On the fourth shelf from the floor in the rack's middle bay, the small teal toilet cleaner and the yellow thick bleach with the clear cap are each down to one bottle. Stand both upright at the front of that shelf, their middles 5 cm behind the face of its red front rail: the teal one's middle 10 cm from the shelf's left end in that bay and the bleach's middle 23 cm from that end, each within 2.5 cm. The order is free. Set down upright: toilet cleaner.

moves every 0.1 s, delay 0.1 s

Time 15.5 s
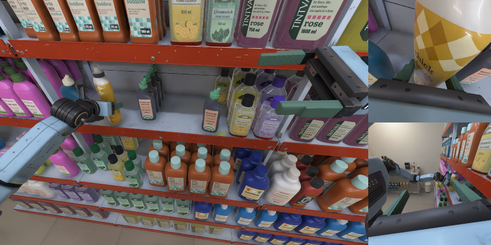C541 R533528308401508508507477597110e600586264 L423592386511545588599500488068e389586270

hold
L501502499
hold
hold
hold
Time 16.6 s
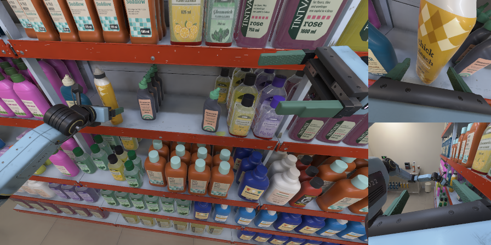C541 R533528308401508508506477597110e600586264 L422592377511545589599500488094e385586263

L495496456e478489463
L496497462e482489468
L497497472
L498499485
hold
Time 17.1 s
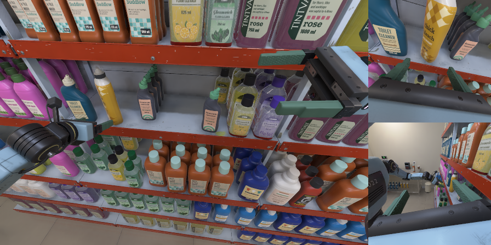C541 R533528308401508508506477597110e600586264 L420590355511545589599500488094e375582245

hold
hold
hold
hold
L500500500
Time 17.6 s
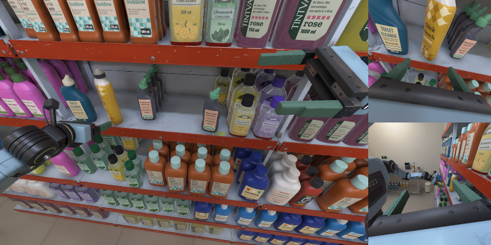C541 R533528308401508508506477597110e600586264 L420590354510545589599500488094e375582244

hold
hold
hold
hold
hold
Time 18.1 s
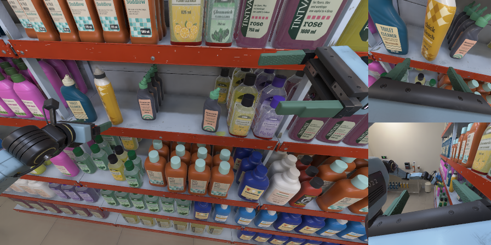C541 R533528308401508508507477597110e600586264 L420590354510545589599500488094e375582244

done
